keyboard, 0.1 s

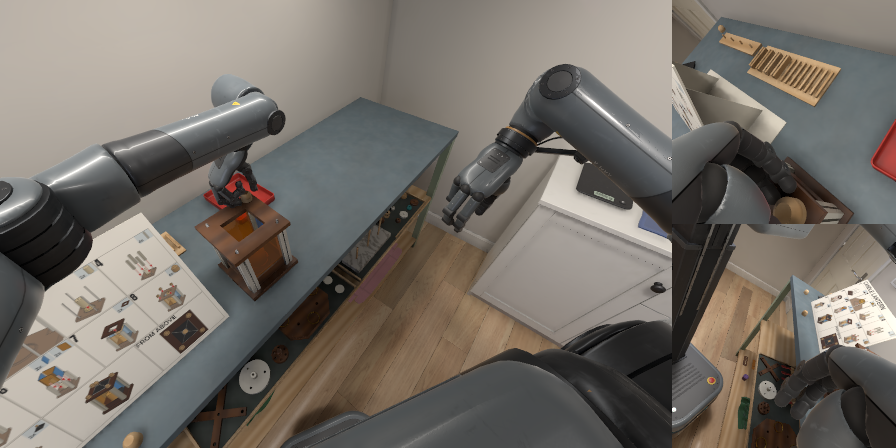R 263 397 361, -1 100 -1, -86 -1 -50, 54, tips 17 11 123, 27 82 125, 6 82 125, -13 40 67. L -220 441 477, 26 95 16, 80 -30 51, 31, tips 16 -23 124, 26 -71 125, 6 -71 125, -13 -40 67. Base. Camera 641, 0 76 65, 100 0 0

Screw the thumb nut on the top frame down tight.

L> x1 thumb 0 -2 0 index -1 3 0 middle 0 1 0
